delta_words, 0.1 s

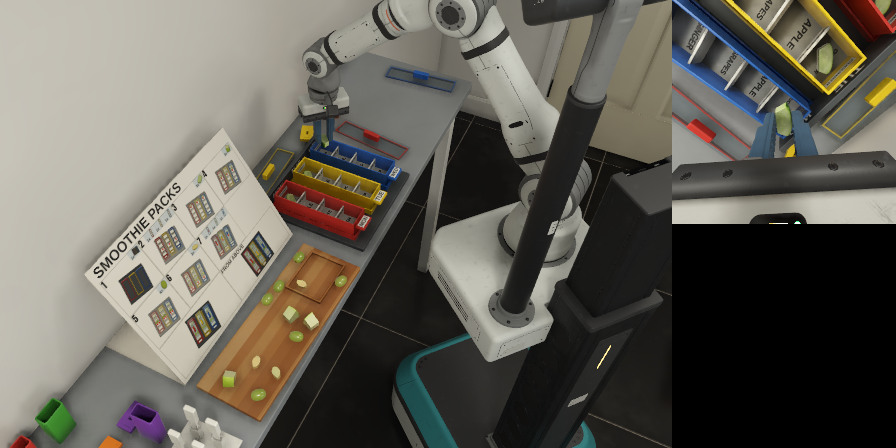R -30 1062 1207, 0 100 0, -95 0 -32, 18. Base. Camera 2003, 0 75 66, 100 0 0

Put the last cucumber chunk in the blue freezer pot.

R right 1 down 7 away 5 ccw 1 close 1 B500500500
